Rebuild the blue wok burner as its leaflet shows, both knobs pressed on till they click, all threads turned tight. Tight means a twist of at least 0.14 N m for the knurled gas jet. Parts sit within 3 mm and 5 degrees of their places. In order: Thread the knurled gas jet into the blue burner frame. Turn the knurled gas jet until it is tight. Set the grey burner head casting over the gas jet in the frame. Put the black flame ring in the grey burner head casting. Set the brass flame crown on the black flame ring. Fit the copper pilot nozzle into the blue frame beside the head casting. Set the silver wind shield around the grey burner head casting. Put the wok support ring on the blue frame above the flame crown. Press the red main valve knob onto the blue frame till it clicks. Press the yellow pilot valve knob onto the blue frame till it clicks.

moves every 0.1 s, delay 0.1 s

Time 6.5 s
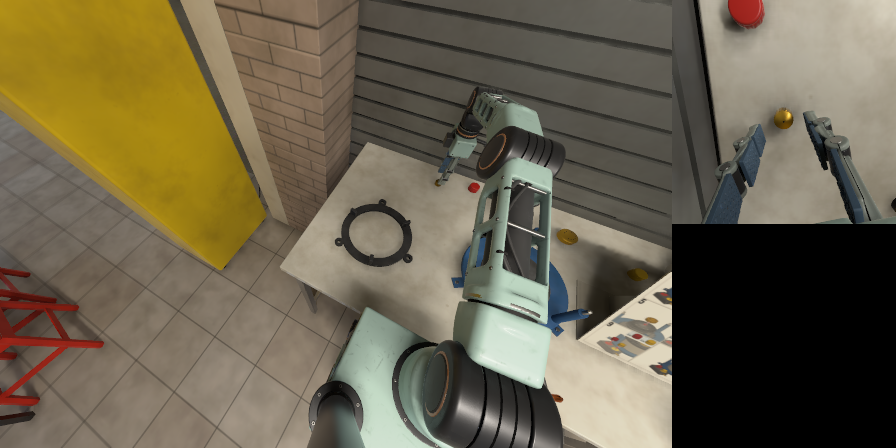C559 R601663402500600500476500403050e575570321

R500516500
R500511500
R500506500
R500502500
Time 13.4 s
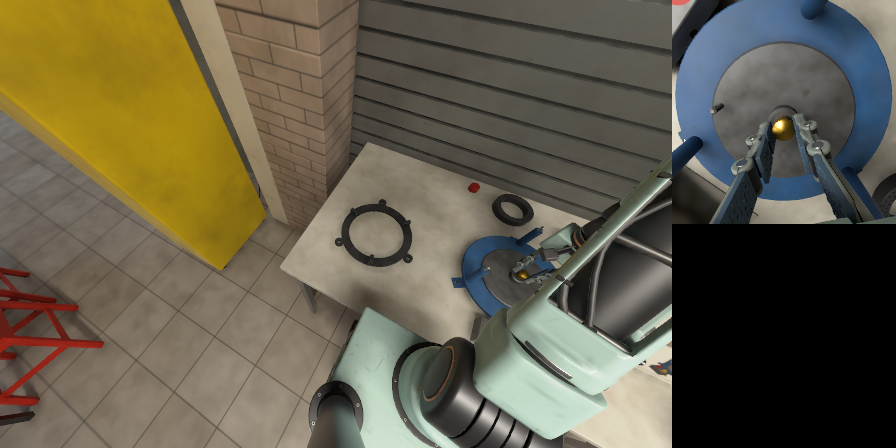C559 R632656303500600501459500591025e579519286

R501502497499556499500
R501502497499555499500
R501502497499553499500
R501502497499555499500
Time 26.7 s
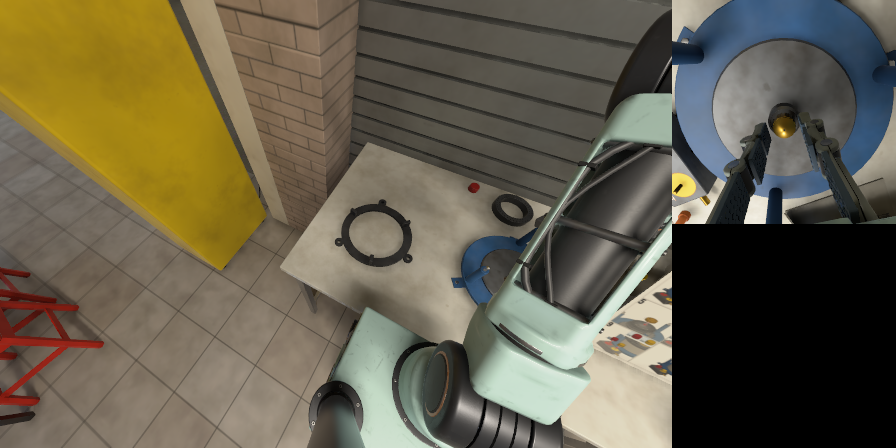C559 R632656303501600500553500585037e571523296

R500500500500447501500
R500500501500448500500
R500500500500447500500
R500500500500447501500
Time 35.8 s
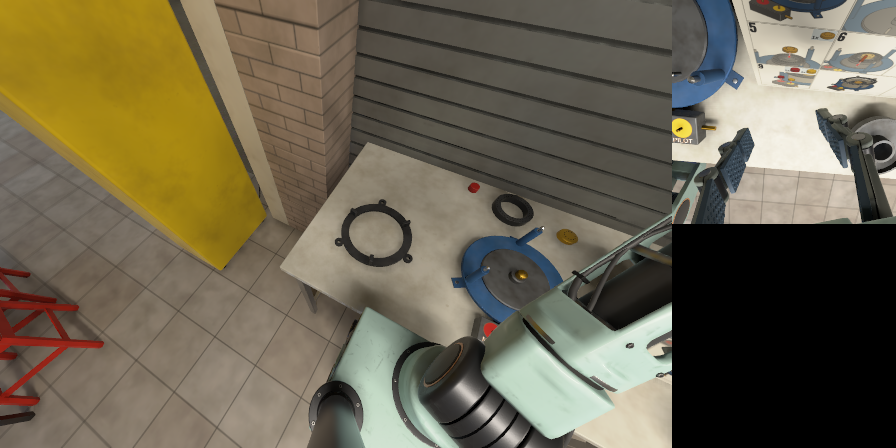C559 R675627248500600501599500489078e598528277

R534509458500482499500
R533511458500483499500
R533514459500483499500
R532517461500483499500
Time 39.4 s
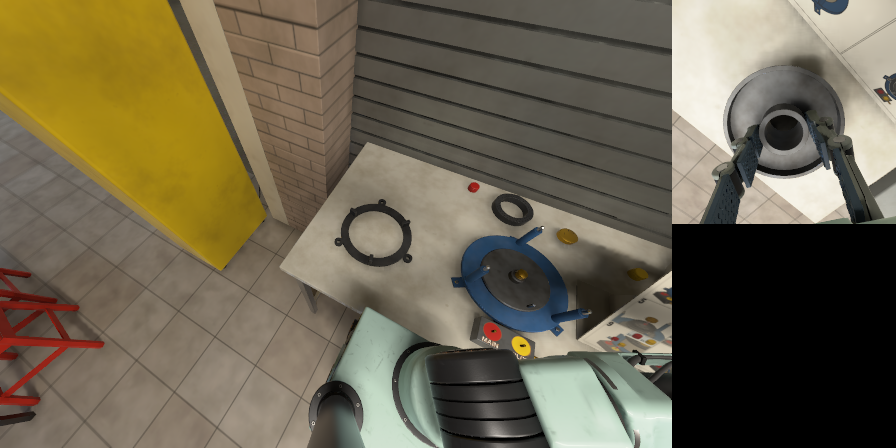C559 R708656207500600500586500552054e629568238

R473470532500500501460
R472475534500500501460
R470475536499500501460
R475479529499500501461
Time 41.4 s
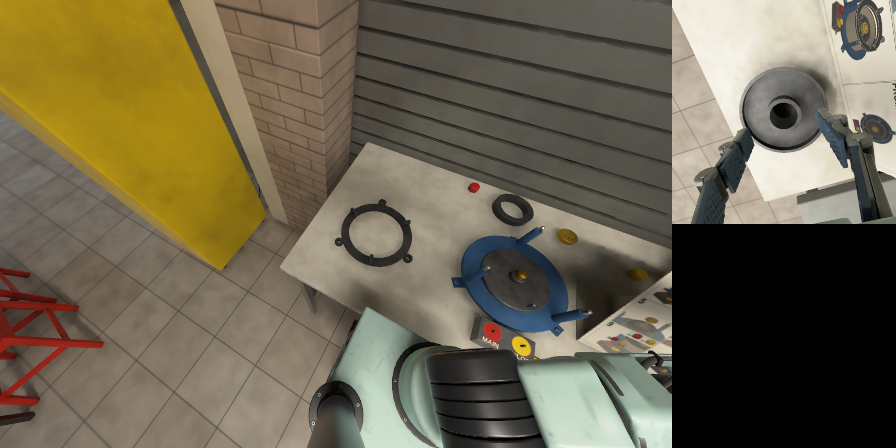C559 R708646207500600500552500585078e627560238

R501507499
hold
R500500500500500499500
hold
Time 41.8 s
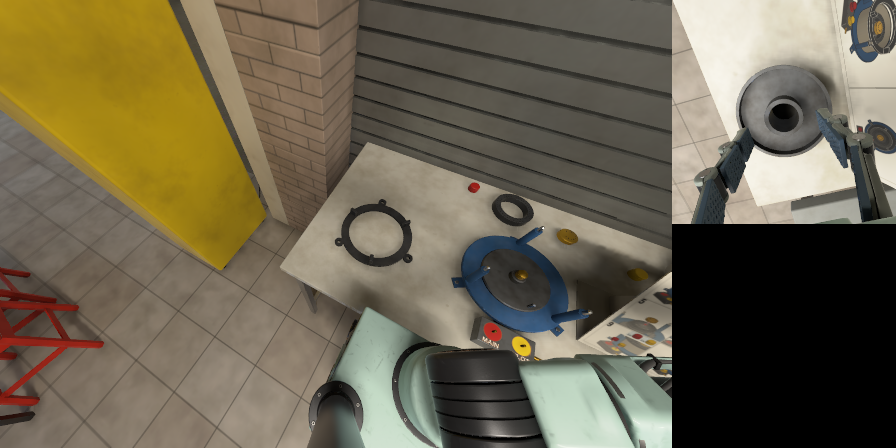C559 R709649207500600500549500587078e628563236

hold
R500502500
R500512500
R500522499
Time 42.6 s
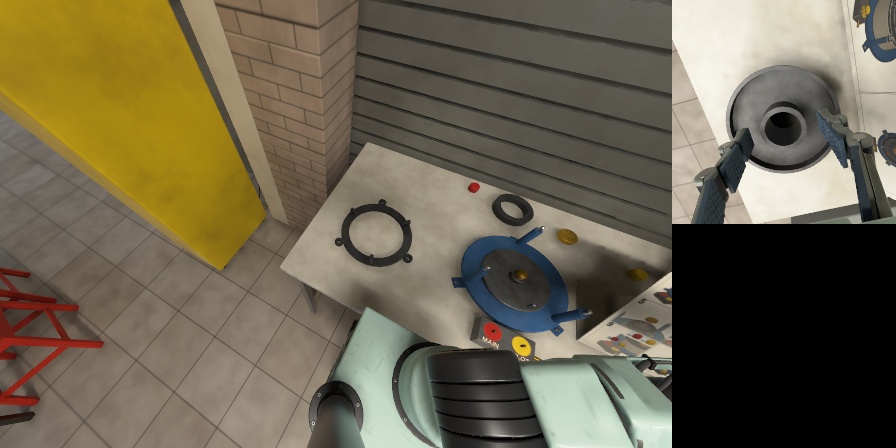C559 R709660207500600500549500587078e629567236

R500507500
R500502500
hold
hold
R500500500500500500460
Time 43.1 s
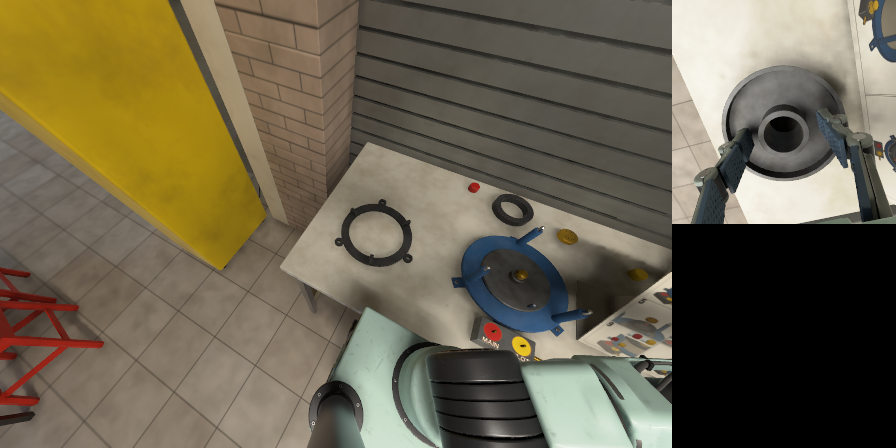C559 R709663207500600500549500587078e630569236

R500500500500500500460
R500500500500500500460
R500500500500500500460
R500500500500500500460
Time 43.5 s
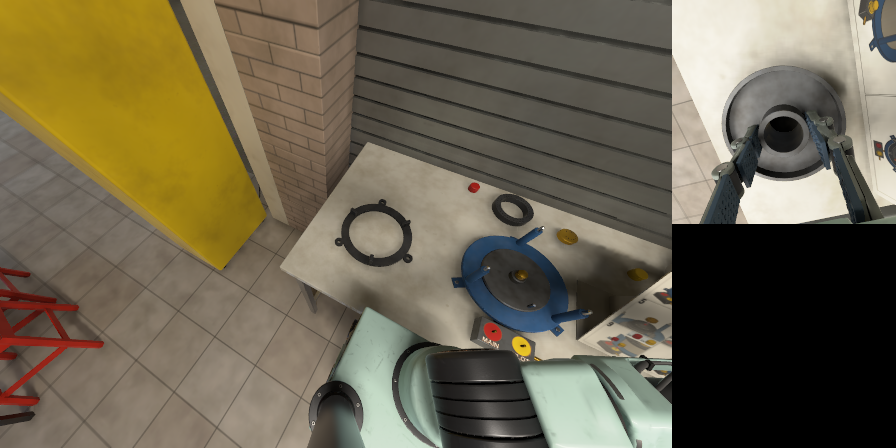C559 R709663207500600500549500587054e630569236

R500500500500500500490
R500500500500500500490
R500500500500500500490
R499493501
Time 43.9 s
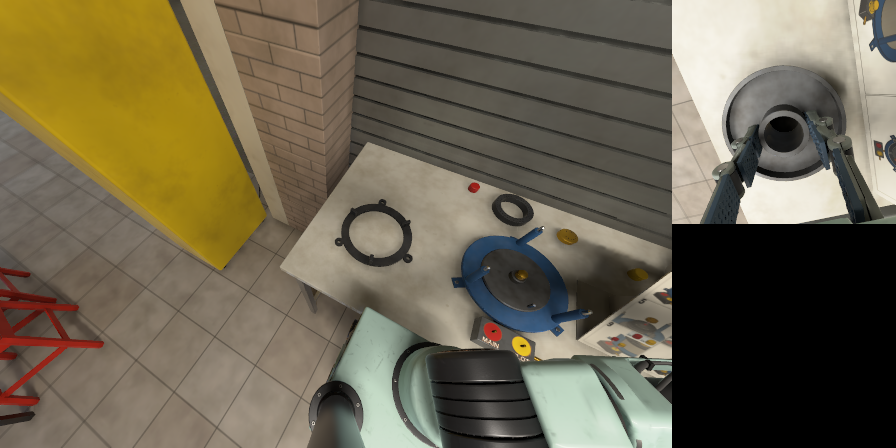C559 R709663207500600500549500587053e630569236

R497482504
R492468511
R484461521e488460527
R477460530
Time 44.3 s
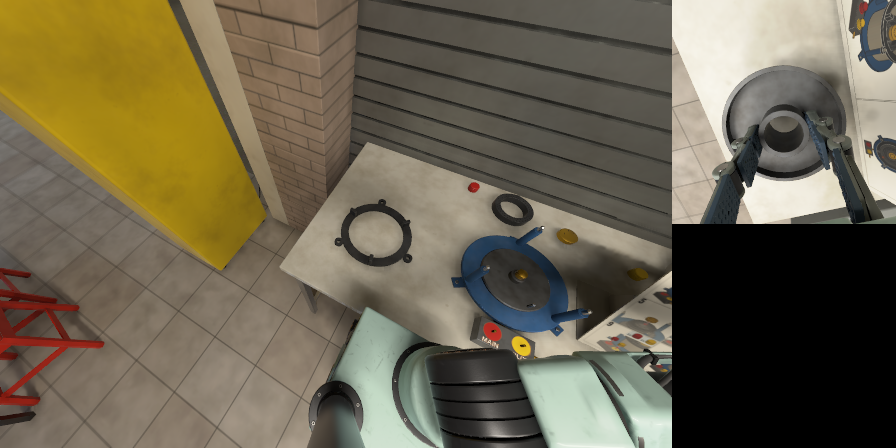C559 R706655210500600500549500587053e628563239

R473463534
R472467534
R471470535
R471471536
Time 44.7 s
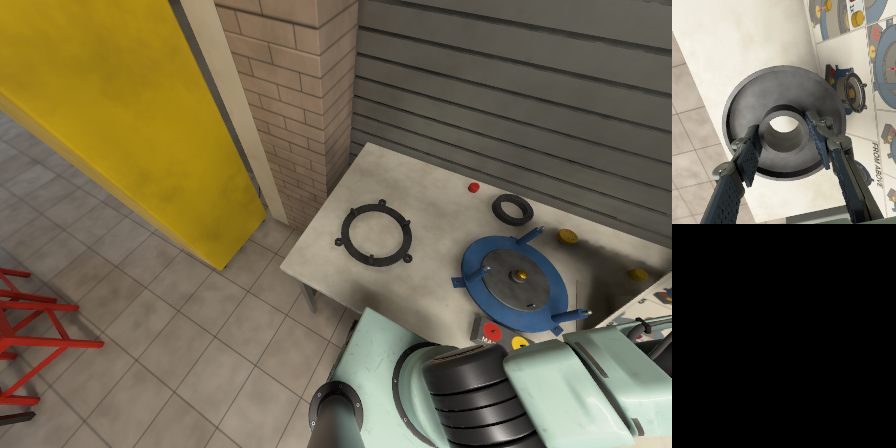C559 R694642225500600500549500587053e619543253

R470472537
R470474536
R470475537
R470477537
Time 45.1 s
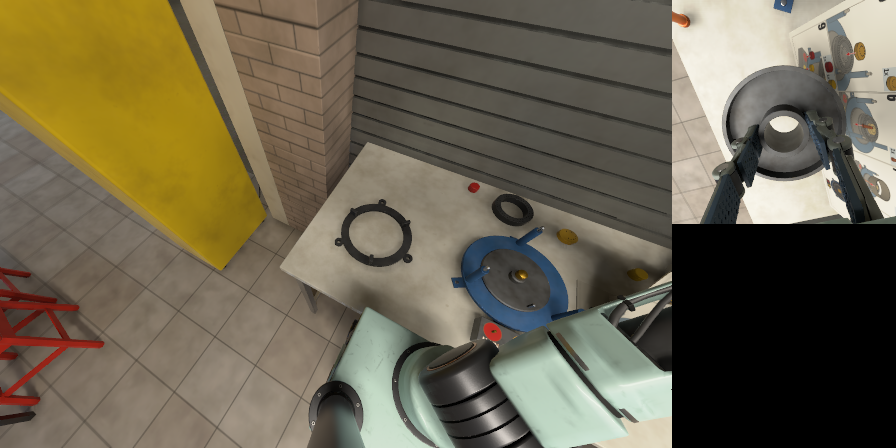C559 R681631241500600500549500587053e606529264

R469479539e468480519
R469481538e468482517
R468483540e467482512
R469485538
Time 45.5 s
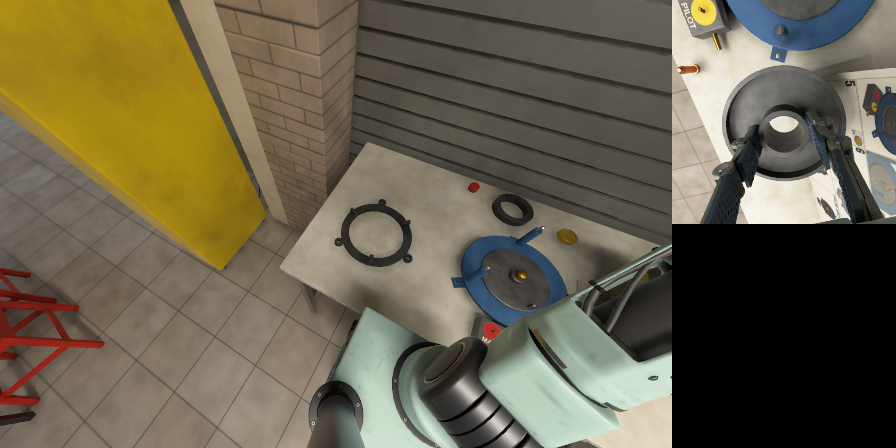C559 R668624258500600500549500587053e591519271

R468487540
R468489540
R467492541
R468495539
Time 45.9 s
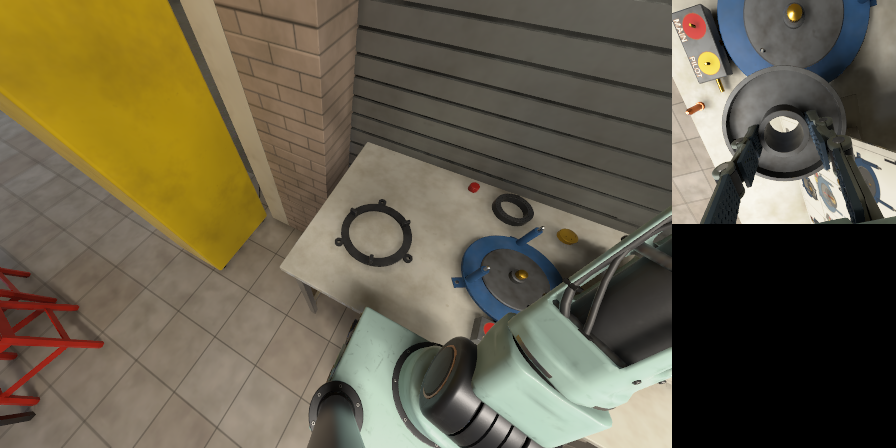C559 R654620276500600500549500587053e577512275

R468499539
R468505539500500500500
R469512537
R474521532
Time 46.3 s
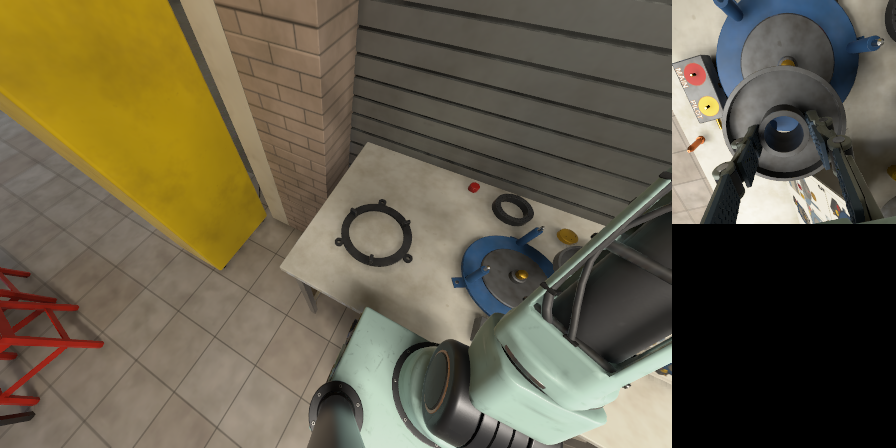C559 R640622293500600500549500587053e566509277

R479531525
R486535516
R493531508
R498520502
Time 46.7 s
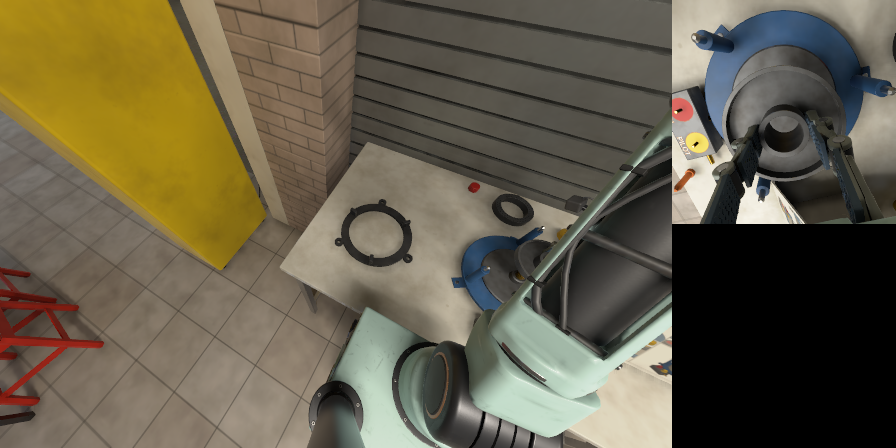C559 R632637303500600500549500587053e565512284

hold
R500497499
hold
hold
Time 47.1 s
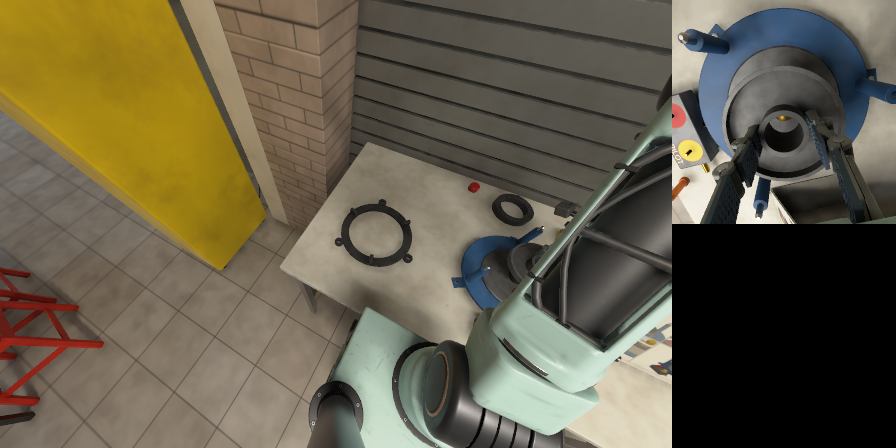C559 R632641303500600500549500587053e567515287

R499507500
R498516500500500501500
R498517500500500501500
R500511500
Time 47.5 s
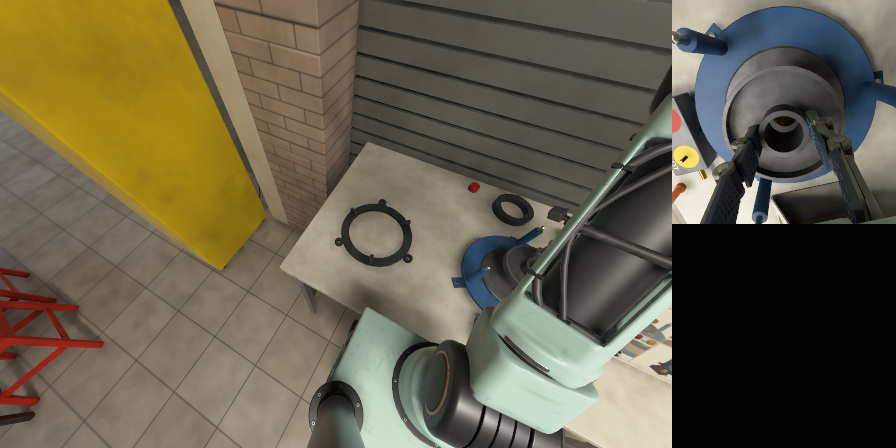C559 R632646303499600500549500587053e569516288

R499507499
R500505500
R500504500
R500504499
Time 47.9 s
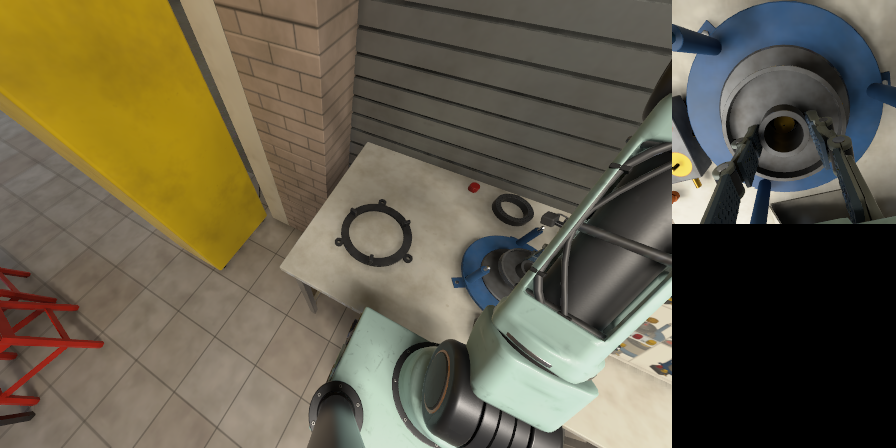C559 R632651304499600500549500587053e571519290

R499504499
R499503500e501504505
hold
R500498500
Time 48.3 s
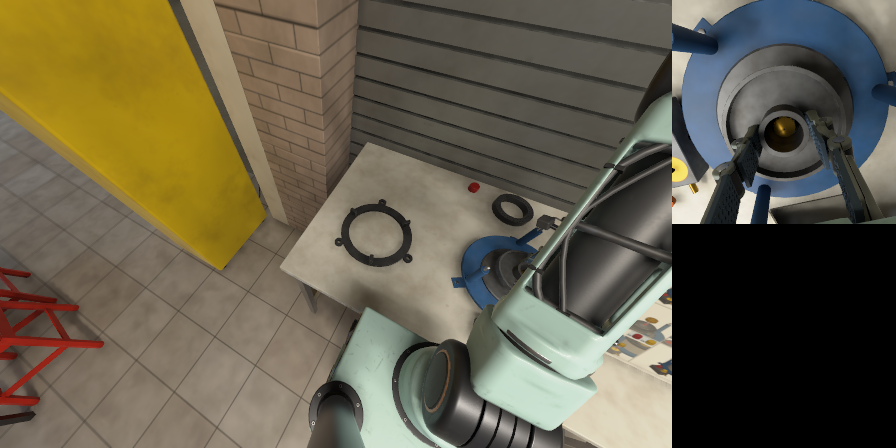C559 R632654304499600500549500587053e573521292

hold
hold
R500500499500500500540
R500500499500500500540
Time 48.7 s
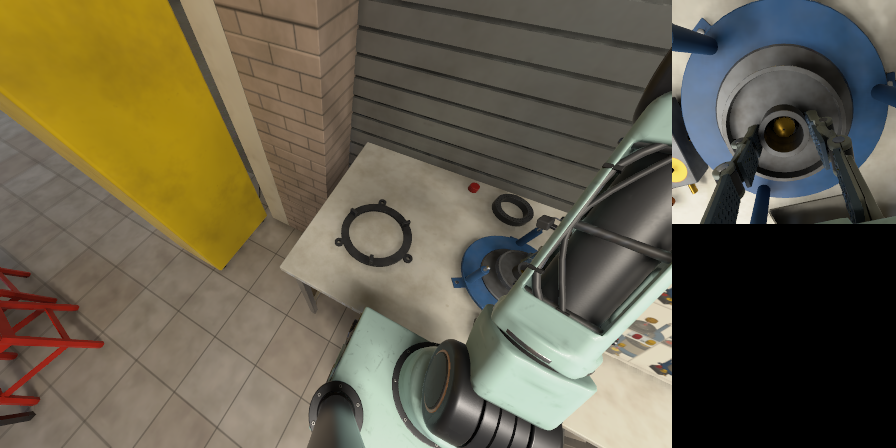C559 R632654304499600501549500587053e573521292

R499501500500500500540
R499501500500500500536
hold
hold
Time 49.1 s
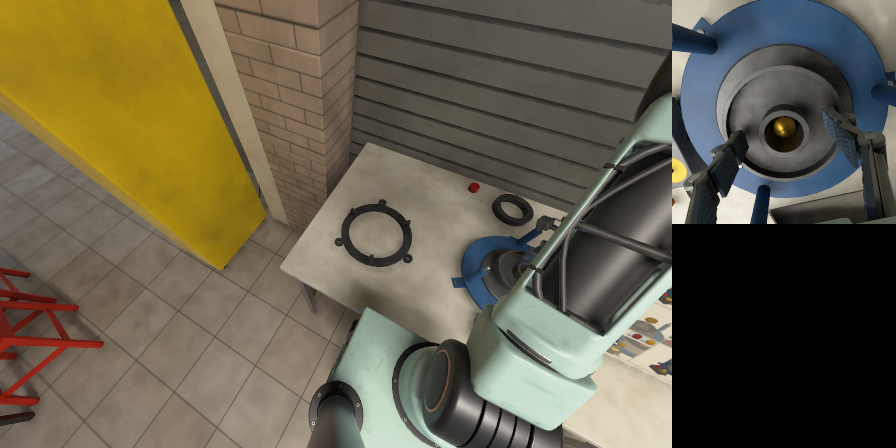C559 R632654303499600501549499587098e573521292

hold
hold
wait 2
R500487501
R501472502499498500500
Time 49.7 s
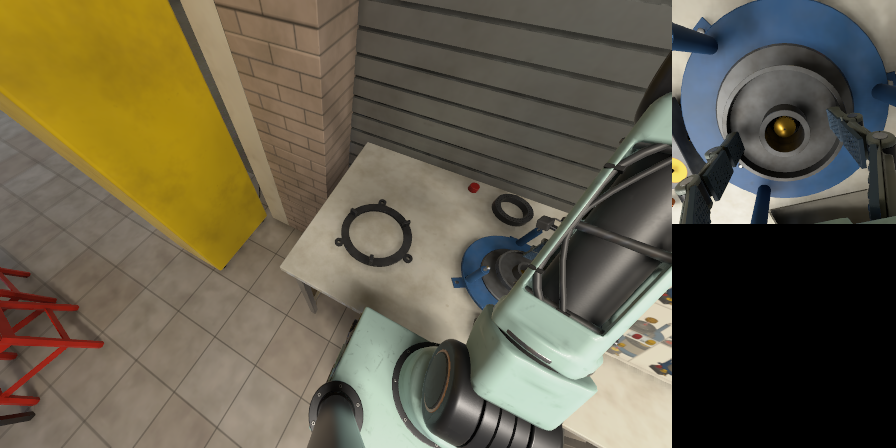C559 R632653303499600501549500587100e573521292

R503460507499493499500
R506457516499488499500
R512461527499485499500
R516471536499484498500
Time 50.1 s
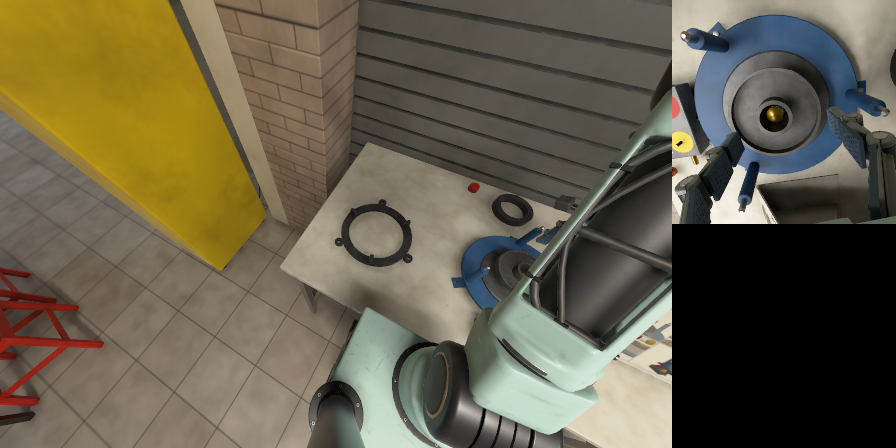C559 R634636309501600500537500593100e567515288

R517482542499483498500
R517490544500483498500
R518497543500484498500
R518502542500484498500
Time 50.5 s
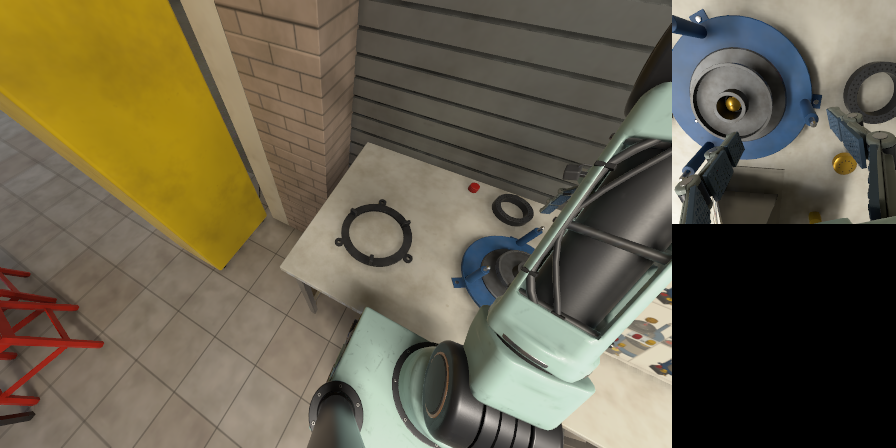C559 R641628326504600499513500599100e568518292

R518507543501483498500
R517512541501484498500
R516517538501484498500
R516522539502484498500
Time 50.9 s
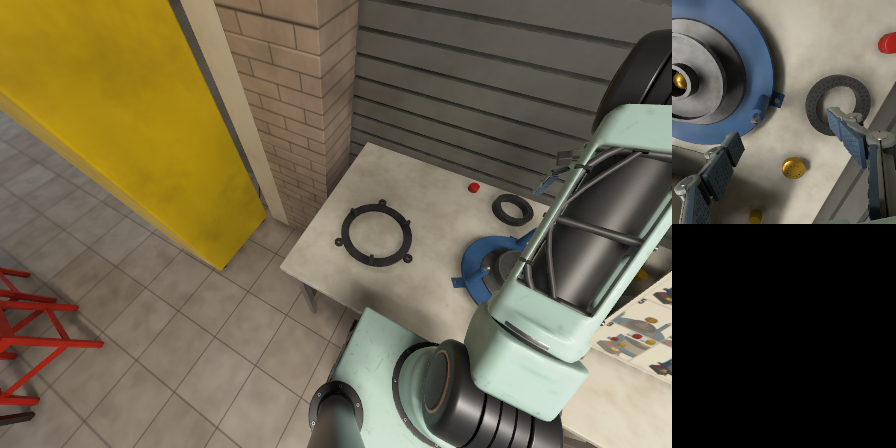C559 R649632345506600500488501599100e575529300

R516526538502484498500
R515530537502483497500
R513535534502484497500
R512538528502486498500
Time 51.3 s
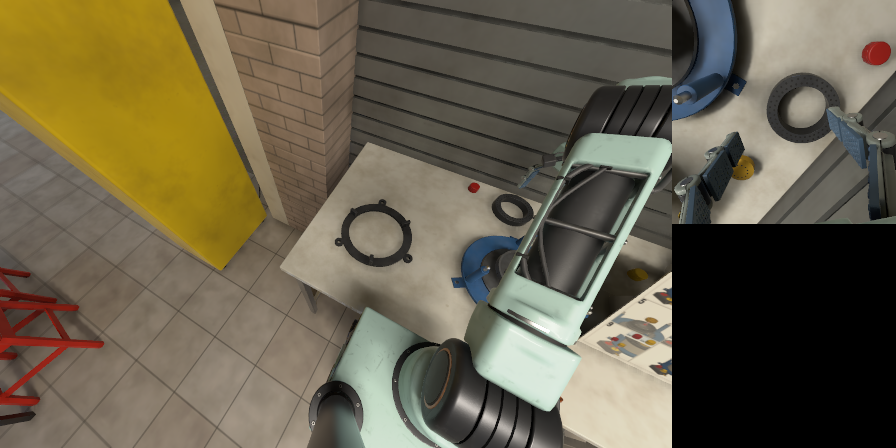C559 R655644361509600503463501593100e584544306

R508536519502488498500
R505529509502492498500
R502515504501496499500
hold
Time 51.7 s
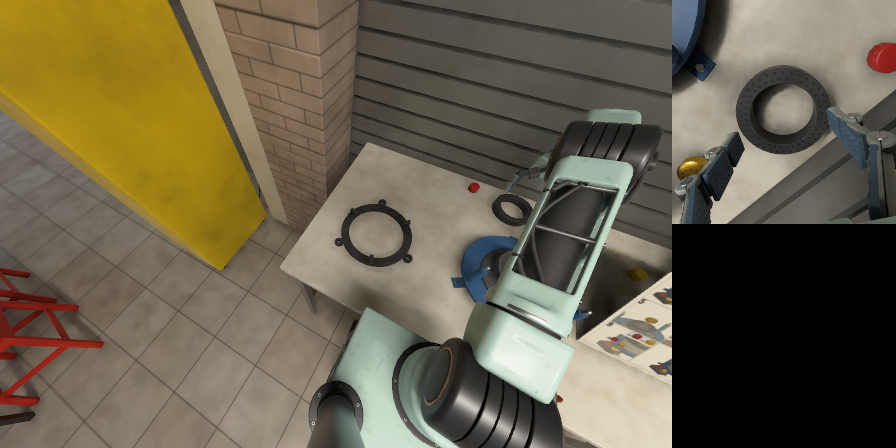C559 R659658368510599506449500586100e589558310

hold
R500500499
R500502500501500500538
R500512500e498506503
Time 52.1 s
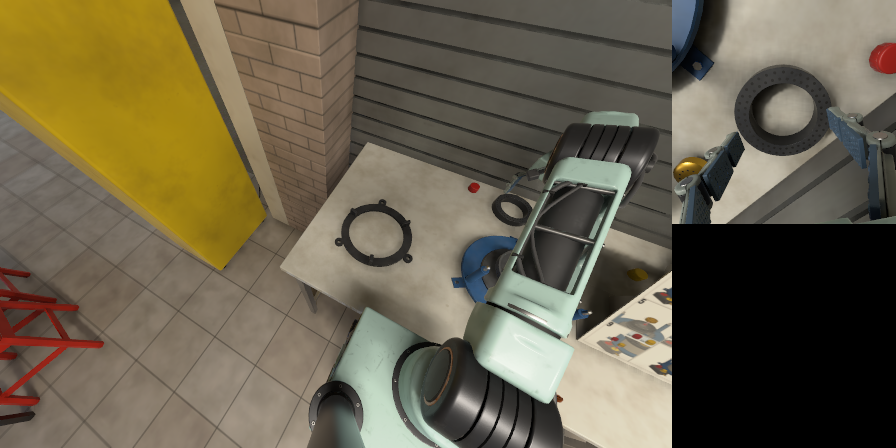C559 R659658368511599506449500586100e590559310

R501522500
R501526501
R501522501
R500517500
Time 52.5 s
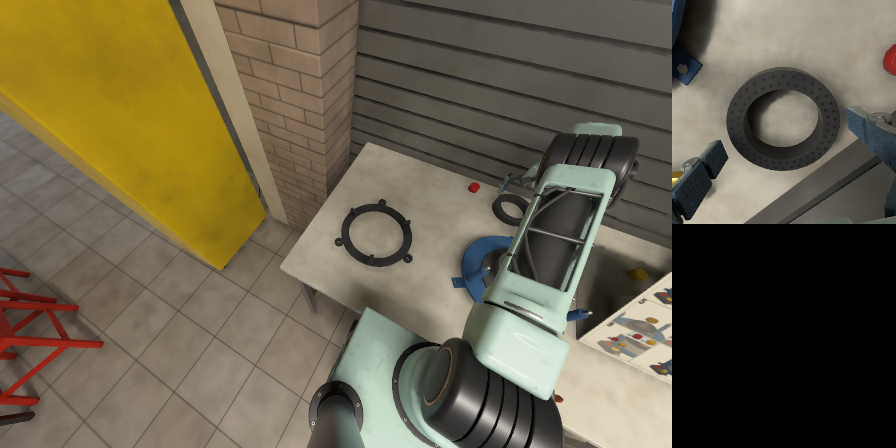C559 R659667369510599506449500586138e590564311

R500513500
R500506500
hold
hold
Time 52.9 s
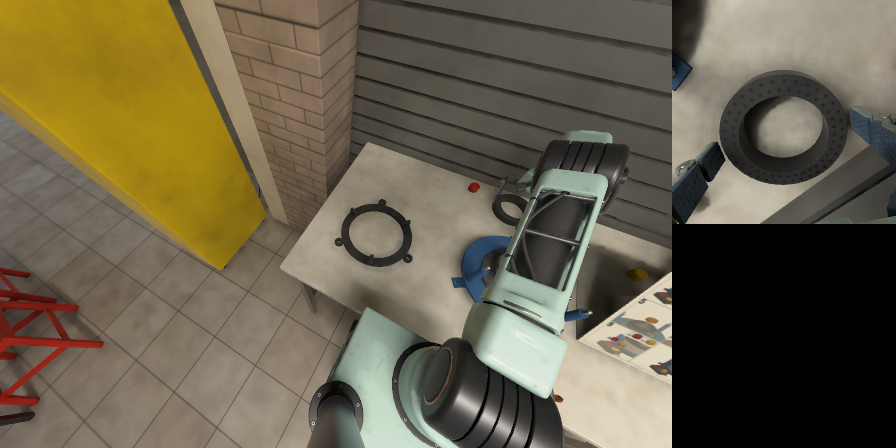C559 R659672369510599507449500586138e591567312

hold
R500500500500500500460
R500500500500500500460
R500500500500500500460
R500500500500500500460
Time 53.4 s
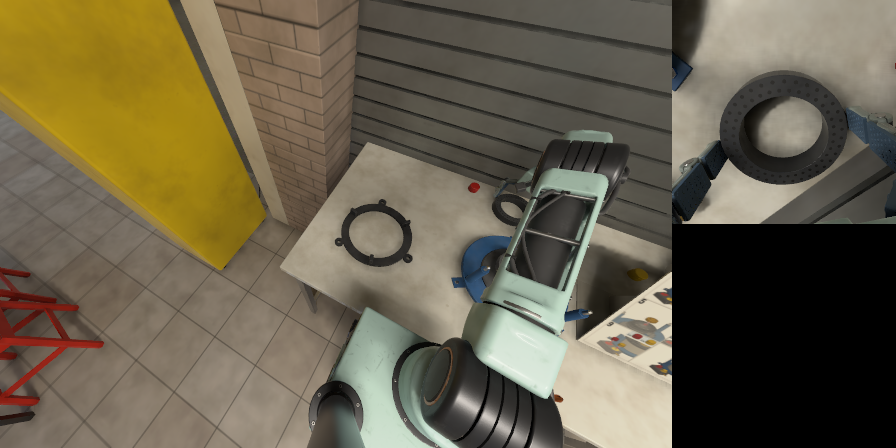C559 R659671369510599507449500586129e591567312

R500500500500500500490
R500501500500500500490
R500498500500500500490
R500487500
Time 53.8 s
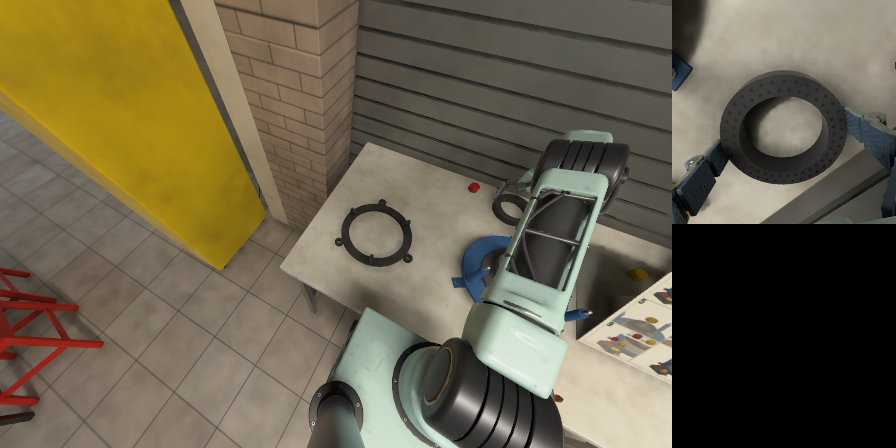C559 R659671369511599507449500586127e591567312

R500473499
R500455498
R497445493
R494444487
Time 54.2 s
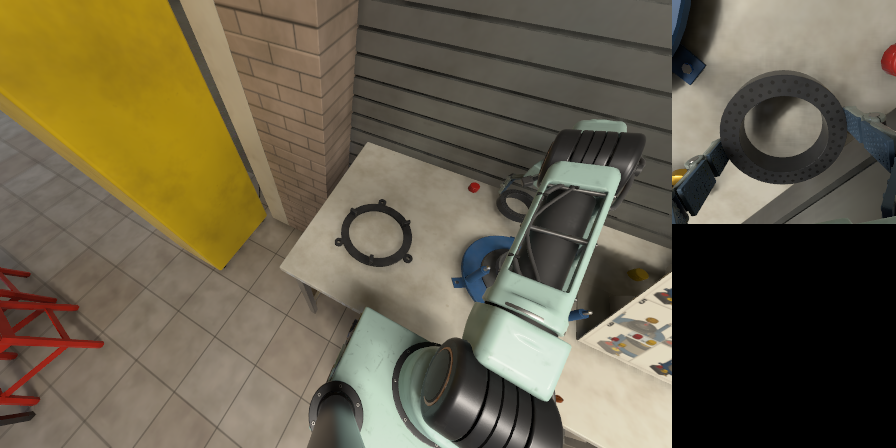C559 R659662368510599507449500586127e589560310

R492447480
R489454472
R486460465
R484467460
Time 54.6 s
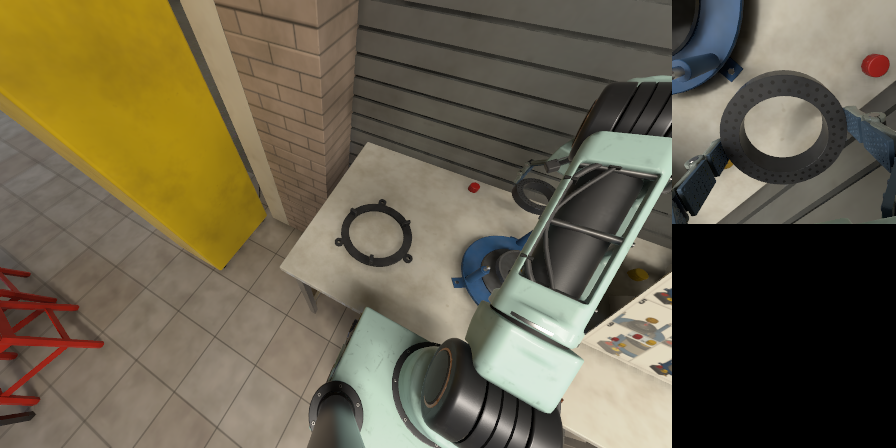C559 R655640359511599507449499586127e583540304

R482473457
R481479454
R481485452
R480493451e482473474
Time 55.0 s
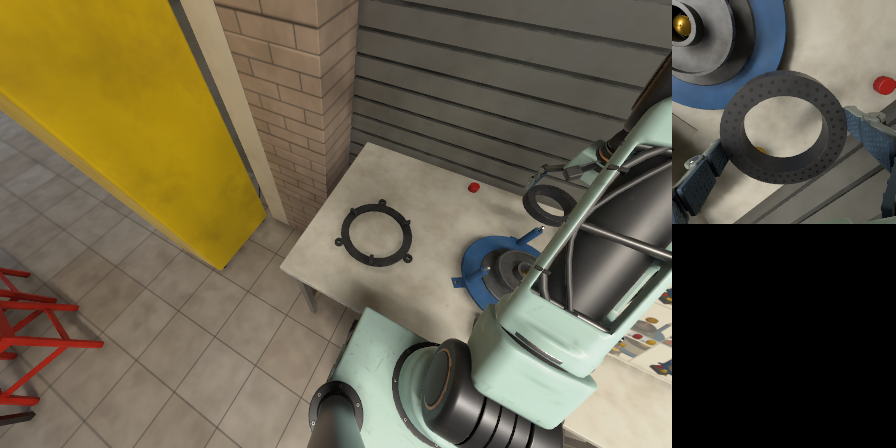C559 R647629341511599507449499586127e574522292

R479500450
R480507453
R481513453
R482521457
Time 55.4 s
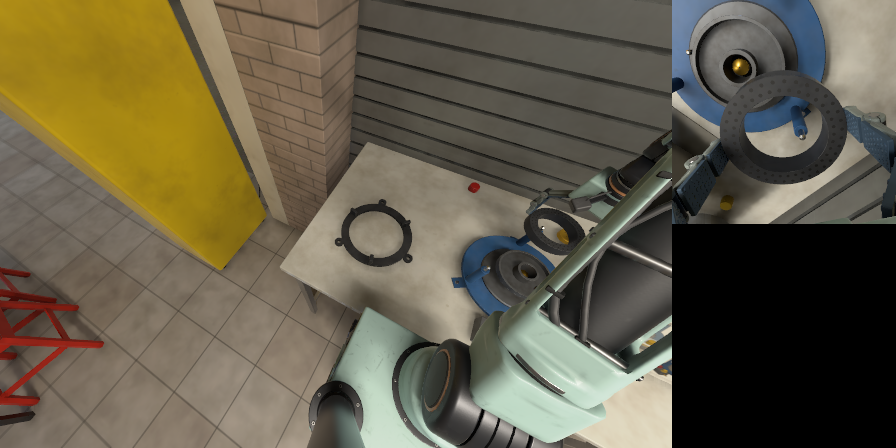C559 R639630320511599507449499586127e567511281

R484528464
R490529476
R495524488
R498513496
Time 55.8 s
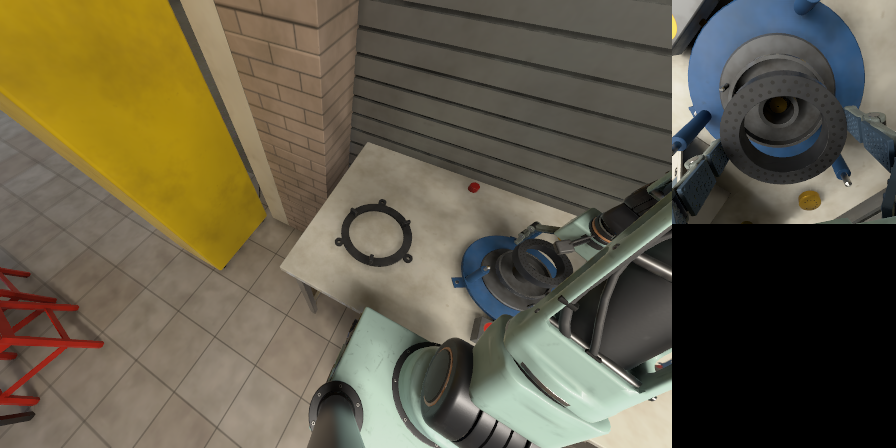C559 R632642305511599507449499586127e569509276

hold
hold
hold
R499506500
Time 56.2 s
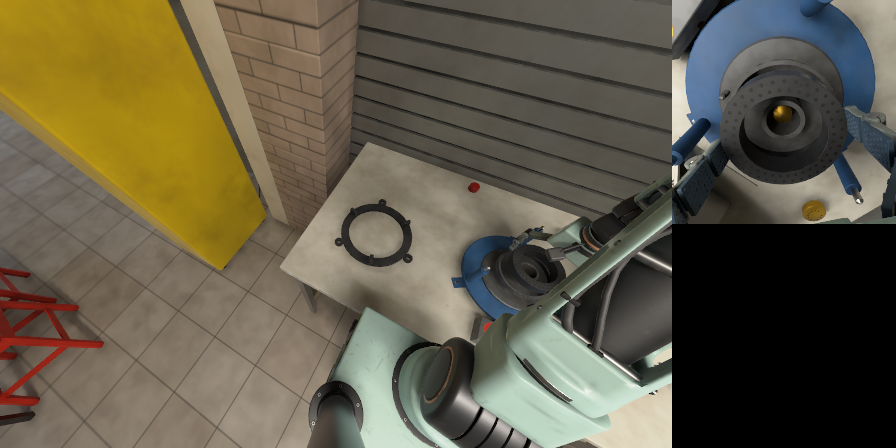C559 R632646303510599507449500586127e571511278

R499514500
R499515499
R500509499
R499507499
